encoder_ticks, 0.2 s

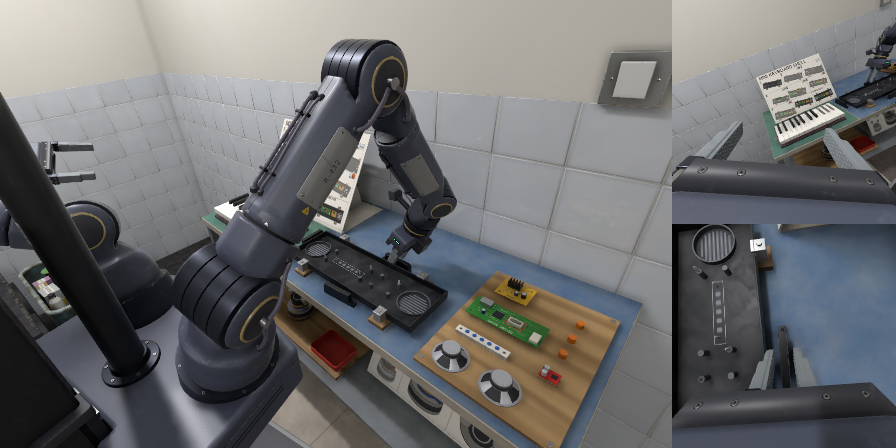R joints 2 44 -24 95 -143 -43 -120, 506 -242 25, 13 43 -89, 96 -29 0, 25. L joints -21 -53 -74 105 17 71 59, 216 486 297, 87 -44 -22, -49 -78 -38, 110. Torso joints 528. Base. Camera -137 -533 546, 70 51 -51, 54 -84 -10
2069,2551,1778,3132,418,1553,681,25,1805,1448,1205,3242,2239,2858,2721,110,528,0,0,2048

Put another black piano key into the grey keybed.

2068,2550,1778,3133,417,1553,681,0,1805,1448,1205,3243,2239,2858,2721,110,528,0,0,2048
